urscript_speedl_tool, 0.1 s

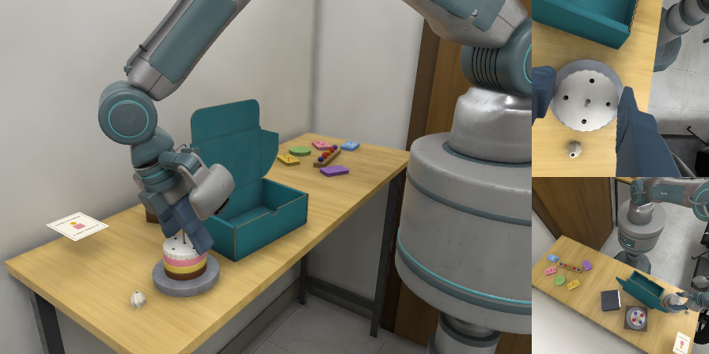R -104 353 588, 33 93 17, 71 -13 -69, 71. Camera 434, 0 37 93, 100 -1 0

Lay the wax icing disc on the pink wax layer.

speedl(in_tool([0.000, 0.000, 0.000, 0.00, 0.00, 0.00]), a=5)
rq_move(24)
